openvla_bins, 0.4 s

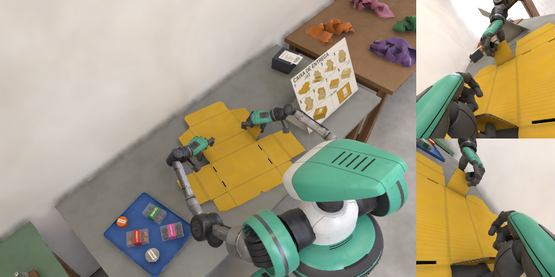R 200 -37 1697, -35 52 78, -93 -21 -29, 31, tips 14 15 107, 16 78 108, 6 44 74, -10 41 67, -21 39 59. L 0 59 1638, 35 29 89, -58 81 -4, 31, tips 15 -14 107, 16 -78 108, 6 -44 74, -10 -41 67, -22 -39 60. Base. Camera 1378, -7 -62 -78

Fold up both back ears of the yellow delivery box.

95 157 130 113 98 125 77 129 129 128 128 128 128 128 128 128 128 128 128 128 128 128 163 123 151 144 134 113 75 128 127 128 128 128 128 128 128 128 128 128 128 128 128 128 128 128 128
